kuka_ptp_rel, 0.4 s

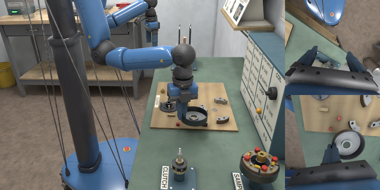R joints 21 5 98 0 -103 53, 438 -353 90, -1 1 -100, 96 27 0, 4. L joints 21 -25 136 0 -112 5, 259 284 154, 0 0 -100, -44 90 0, 94. Torso joints 776. Base. Camera 438 -1113 593, -15 86 -48, 99 15 -5

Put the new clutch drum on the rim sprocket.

R: PTP_REL {A1 11.22, A2 4.73, A3 2.19, A4 -0.02, A5 -6.90, A6 -11.23}
R: GRIP(0.0)
